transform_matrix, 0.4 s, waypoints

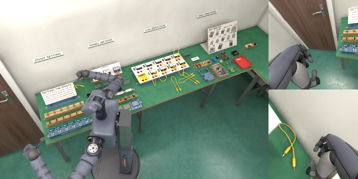R 411 -606 121, 3 -13 -99, 79 -60 11, 14, tips 17 27 106, 17 67 108, 6 44 74, -10 40 66, -21 39 60. L 468 246 372, -8 -19 -98, -93 38 0, 11, tips 17 -28 106, 17 -65 107, 6 -43 74, -10 -40 66, -21 -39 60. Base. Camera -222 745 1851, 4 -59 -80, -100 -10 2
right matrix: 0.610 0.792 0.034 0.411 0.788 -0.601 -0.134 -0.606 -0.085 0.108 -0.990 0.121; gripper: 0.014; thumb: 0.017 0.027 0.106; index: 0.017 0.067 0.108; middle: 0.006 0.044 0.074; ring: -0.010 0.040 0.066; little: -0.021 0.039 0.060
left matrix: -0.369 -0.926 -0.077 0.468 -0.906 0.377 -0.192 0.246 0.207 -0.001 -0.978 0.372; gripper: 0.011; thumb: 0.017 -0.028 0.106; index: 0.017 -0.065 0.107; middle: 0.006 -0.043 0.074; ring: -0.010 -0.040 0.066; little: -0.021 -0.039 0.060
base: 0.000 0.000 0.000

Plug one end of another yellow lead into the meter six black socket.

right matrix: 0.886 0.464 0.004 0.411 0.463 -0.884 -0.057 -0.609 -0.023 0.053 -0.998 0.104
